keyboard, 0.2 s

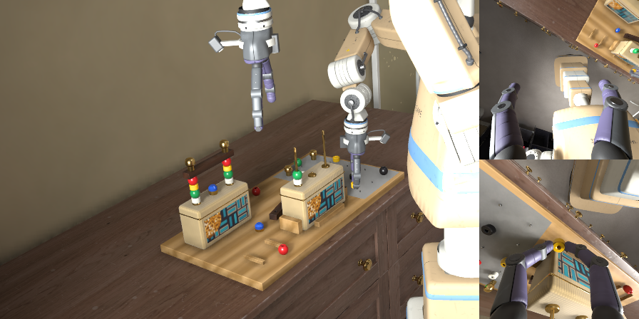R 217 775 1592, -6 100 0, -8 0 -100, 15, tips 0 -16 145, 0 15 145. L 0 384 1130, 0 100 0, 19 0 98, 126, tips 0 75 146, 0 -74 147. Base. Camera 858, -5 39 92, 99 12 0

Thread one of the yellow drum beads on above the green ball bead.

R> a7 r43 s16 x15
